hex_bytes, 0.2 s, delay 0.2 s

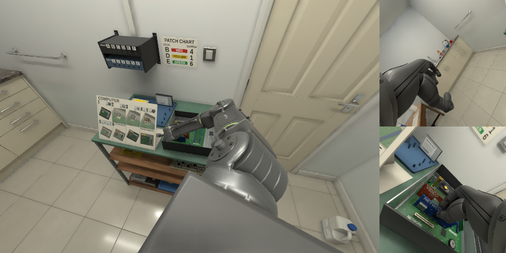R -79 682 574, 3 99 12, 19 -12 97, 0, tips 12 33 104, 19 43 106, 5 43 106, -9 36 47, -18 35 43. L -563 396 -105, -40 91 14, 71 40 -58, 28, tips 13 -11 91, 13 -67 92, 5 -36 62, -8 -34 55, -18 -33 50. Base. Head -60 46. Camera 774, 0 72 70, 100 0 0

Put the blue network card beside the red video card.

7FF7E78597BF80B802FFF800800800800800800800800800800800800800800800800800800800800800A56800800800800800800800800800800800800800800800800800800800800
